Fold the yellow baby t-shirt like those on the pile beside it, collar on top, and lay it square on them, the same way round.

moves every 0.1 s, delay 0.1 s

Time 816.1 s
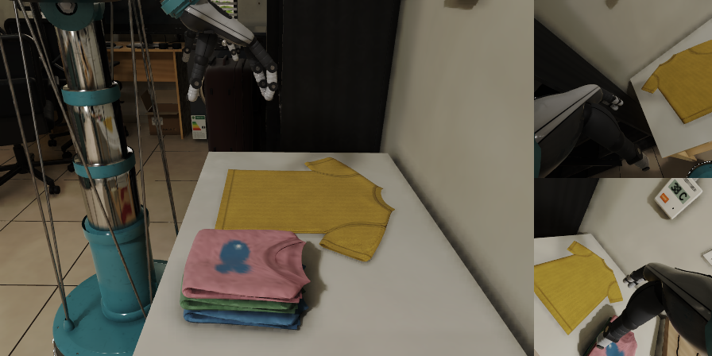C527 R487538405500600500598500521096t515488623i521606624m504606625e398472372 L467538491500600500402500479096t515512623i521394624m504394625e397495543

hold
B500496497
B499485490
B498470480
B497457471
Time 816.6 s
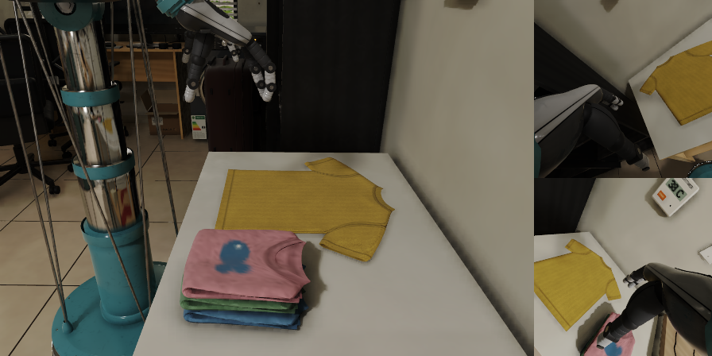C527 R485537397500600499598500518096t515488623i521606624m504606625e396472366 L468538483500600500402500482096t515512623i521394624m504394625e400495536

B495448465
B495443462
B495443462
B495447464
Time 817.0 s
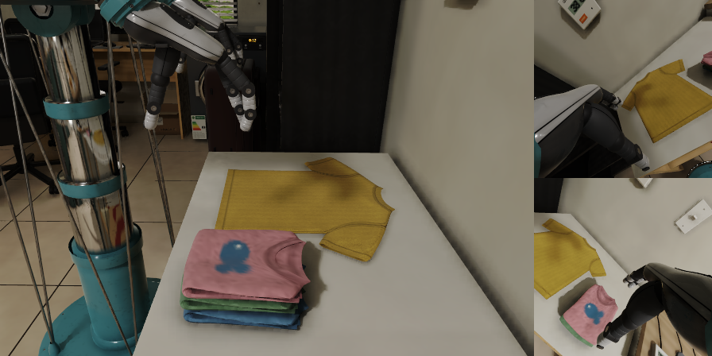C527 R477538362500600500600500507096t515488623i521606624m504606625e385472342 L470538449500600500400500493096t515512623i521394624m504394625e408495511

B496455469
B497466477
B498480486
hold
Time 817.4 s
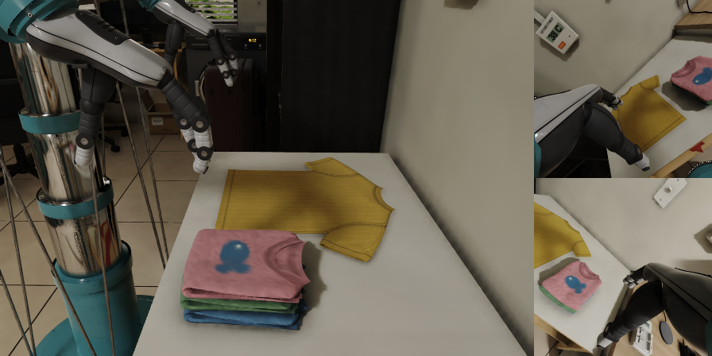C527 R470538339500600500600500499096t515488623i521606624m504606625e376472327 L469538427500600501400500501096t515512623i521394624m504394625e412495494

hold
hold
hold
hold
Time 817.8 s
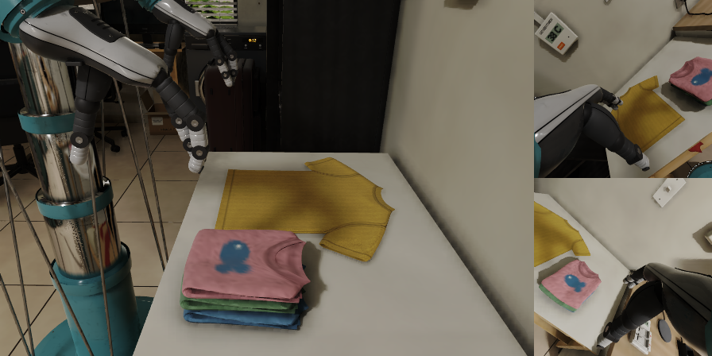C527 R470538341500600500600500499096t515488623i521606624m504606625e376472328 L469538429500600500400500501096t515512623i521394624m504394625e412495495

hold
hold
hold
L500499500
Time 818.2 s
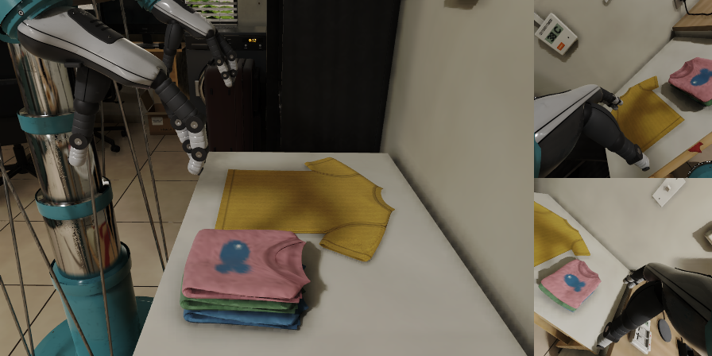C527 R470538340500600500600500499096t515488623i521606624m504606625e376472328 L469538428500600500400500501096t515512623i521394624m504394625e412495495

Re499503498 Le500505500
Re499505497 L500500500e501508499
L500501500e501508499
hold
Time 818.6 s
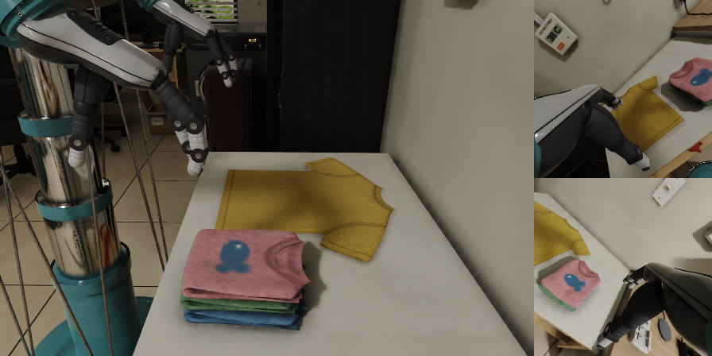C527 R470538340500600500600500499096t515488623i521606624m504606625e376473327 L469538428500600500400500501096t515512623i521394624m504394625e412497494

L500500500
hold
hold
R501498510500497500500t500501500i500499500m500499500 L505499504500503500500t500499500i500501500m500501500
R501496520500493500500t500506501i500494501m500493500 L511496508500506500500t500494501i500506501m500507500
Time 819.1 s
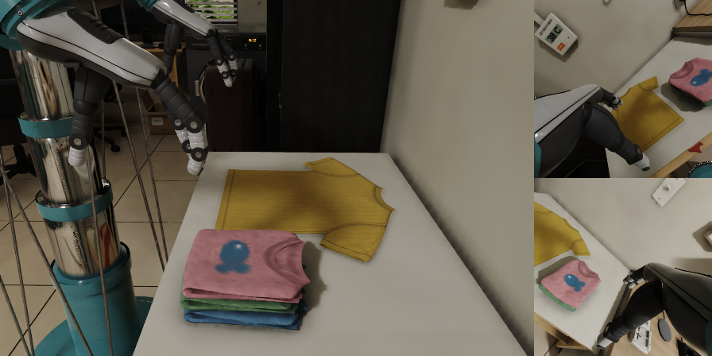C527 R470538341500600500600500500096t515488623i521606624m504606625e376474327 L469538428500600500400500501096t515512623i521394624m504394625e413497495

R502495527500490500500t500511501i500488501m500488500 L515495511500508500500t500489501i500511501m500512500
R502495529500489500500t500514501i500486501m500488500 L516494512500509500500t500485501i500514501m500512500
R503494532500489500500t500513500i500488500m500488500 L517494512500510500500t500487500i500512500m500512500
R502493535500488500500t500512500i500489500m500488500 L519493513500511500500t500488500i500511500m500512500
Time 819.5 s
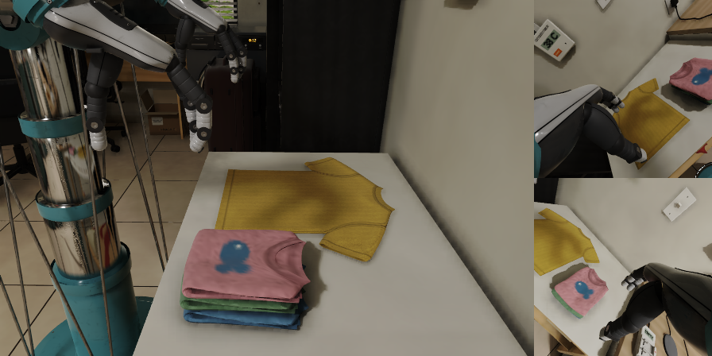C527 R471535352500600499599500514078t515500624i521592626m504594625e380475326 L476535433500600500401500514077t515499625i521408626m504406625e419496502

R503492538501486500500t500512500i500489500m500488500 L521493515500512500500t500488500i500511500m500512500
R503492540501485500500t500514500i500488500m500488500 L522493516500513500500t500493500i500511500m500512500
R503493542500485500500t500512500i500488500m500488500 L523492516499513500500t500495500i500505500m500505500
R503492544500485500500t500502500i500498500m500499500 L524491517499513500500t500497500i500504500m500505500
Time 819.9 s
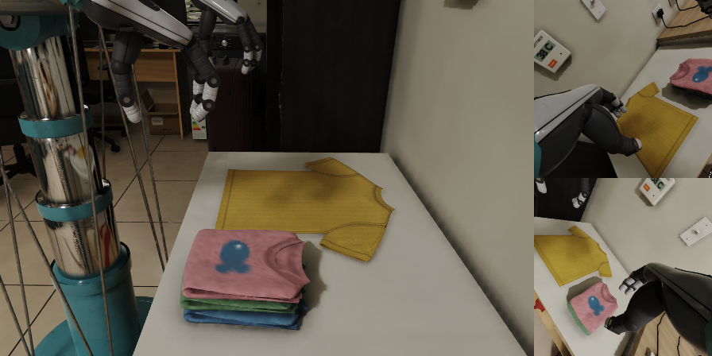C527 R472532369500600500594500535049t515515624i521578626m504580625e387478327 L485532439500600501405500532052t515487624i521421626m504420625e426493511

R503491545501484500500t501511498i500493499m500496499 L524491518500514500500t500497500i500502500
R503491546501483500500t500501500i500498500m500497500 L525491519500515500500t500501500i500501500m500501500
R504491547500483500500t499500500i500498500m500499500 L526491519500515501500t500495499i500504499m500502499
R504491548500483501500t500508499i500493499m500496500 L526491519500515501500t500498500i500501500m500501500e524478522
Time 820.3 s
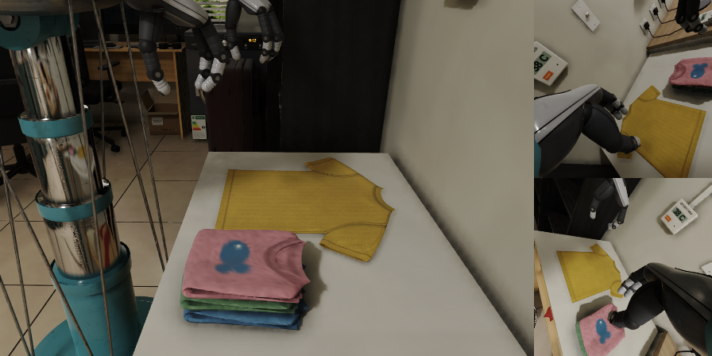C527 R473528389500600499583500556036t516522624i521572625m504574625e398484332 L496528447500600500414500552048t515485624i521423626m504423625e436486521

R503491548501483501500t500500501i501500500m500498500 L526491519500515500500t500496500i500503500m500502500
R503490549501483500500t500505499i500497499 L527491519500515500500t500500501i500499500m500500501
R504490548501483500500t500496500i500504500 L526491519500515500500i500499500
R504490548501483500500t500497500e532510530 L526491519499515500500t500501500m500499500
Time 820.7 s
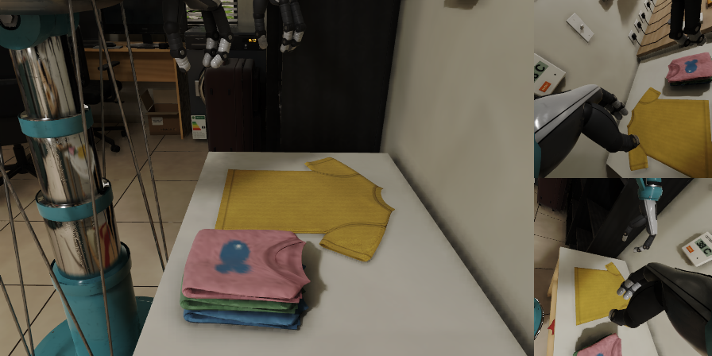C527 R475524410500600500566500575031t515525624i521570625m504572625e413490342 L507524455500600501428500570043t515482625i521425625m504424626e445476528

R503491547500483500500e531508532 L526491519499515500500
R503491547500483500500i500501501 L525491518500515500500
R503491546501484500500 L524491517500514500500
R503492544501484500500 L524491517500514500500
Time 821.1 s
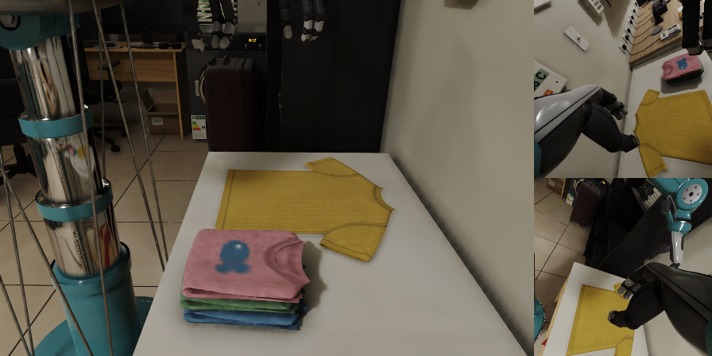C527 R477520430500600499544500590036t515522624i521573625m504572625e426492356 L518521463500600500445500584044t515483624i521424625m504424625e453469530

R503492542500485500500 L523492516500514500500
R503492541500486500500e534489525 L522493516500513500500
R503492539501487500500e532487523 L521493515500512500500
R503493535501487500500e525489526 L520493514500511500500
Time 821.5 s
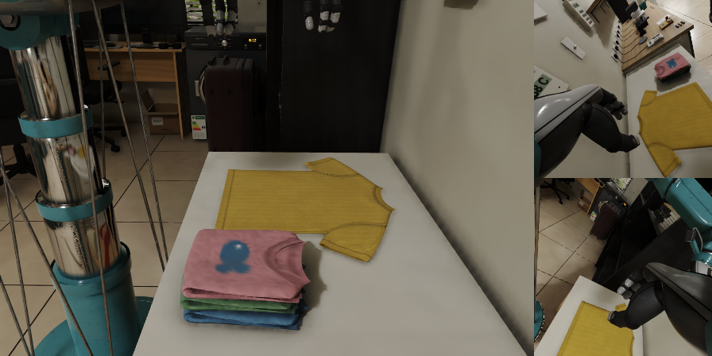C527 R478517449500600499523501597036t515521624i521573626m504572625e440488368 L528517470500600500463500593044t515483624i521424625m504423625e460463526

R502493533501488501500 L518493513501510500500
R502494531500489500500 L516494512501510500500
R502494527500490500500 L514495510500509500500
R501495522501492500500e513489517 L512496508500507500500
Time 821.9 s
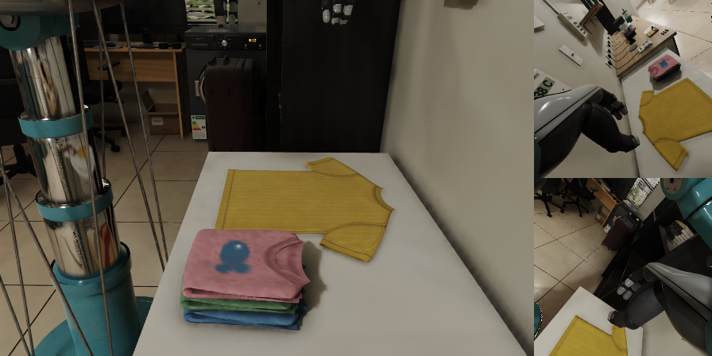C527 R479514463500600499506501600036t515521624i521573626m504572625e448483380 L536514475500600500478500598044t515483624i521424625m504423625e467458519

R501497513501496500500e509492508 L508497505501504500500
hold
R500500500
R500500500500500500500
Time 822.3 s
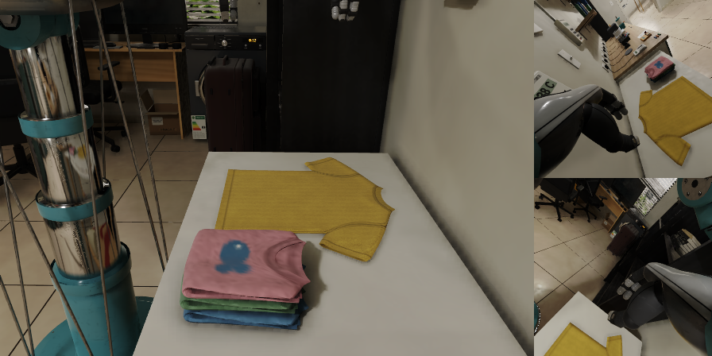C527 R479513467500600500500500600036t515521624i521573626m504572625e450481382 L539513477500600500483500599044t515483624i521424625m504423625e470455516

hold
R500500500
hold
R500501499 L500501500
R500504500e501504499 L500504500e499506500
